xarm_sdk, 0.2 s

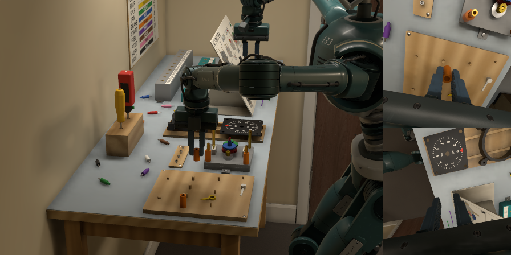R 351 -239 215, -1 -1 -100, 100 1 -1, 24. L 453 209 87, 0 0 -100, -100 -2 0, 16. Base. Camera 181 1768 809, 17 -91 -38, -98 -18 -1
right.set_servo_cartesian([350.7, -239.0, 215.0, -179.4, 0.5, 90.6])
right.set_gripper_position(183)
left.set_servo_cartesian([452.6, 208.7, 87.1, 179.9, 0.1, -89.1])
left.set_gripper_position(121)
base.move(0.0, 0.0, 0.0)

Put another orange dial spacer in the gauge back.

right.set_servo_cartesian([350.7, -238.9, 214.9, -179.4, 0.4, 90.6])
left.set_servo_cartesian([448.7, 159.8, 99.1, 179.8, -0.1, -89.1])
left.set_gripper_position(59)
base.move(-0.1, 0.1, 0.0)
